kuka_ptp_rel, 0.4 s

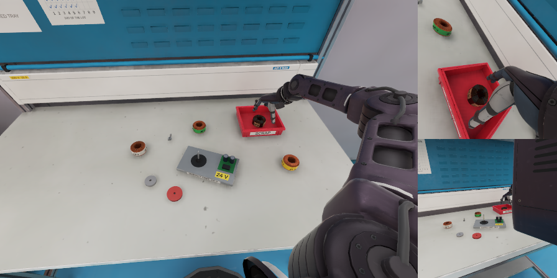R joints 88 74 -108 65 115 -37 -28, 517 -503 75, 0 0 -100, 99 12 0, 81, tips 13 -11 103, 20 88 105, 5 90 105, -8 34 54, -18 32 50. Torso joints 637. Base. Head -28 48. Camera 121 -40 557, 59 -31 -74, -47 -88 0

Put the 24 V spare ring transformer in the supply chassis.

PTP_REL {A1 1.97, A2 18.64, A3 1.03, A4 24.44, A5 -15.49, A6 -0.18, A7 11.62}
SET_ring({ring_x 0.0, ring_y 0.0, ring_z 1.5})
